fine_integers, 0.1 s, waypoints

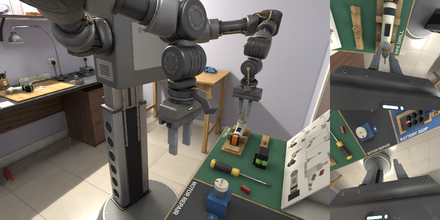R 462 -213 1009, 0 0 -100, 9 -100 0, 46. L 398 299 920, 0 0 -100, -99 -14 0, 25. Base. Camera 744 -547 1291, -65 65 -39, 70 71 1
46156,-21345,100948,31365,1479,-13,4613,39837,29896,92014,-23674,20584,-19,2460,0,0,0

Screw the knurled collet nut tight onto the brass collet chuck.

46190,-21293,100840,31364,1482,-19,4613,39793,29905,92023,-30644,6957,-20,2460,1,-1,0
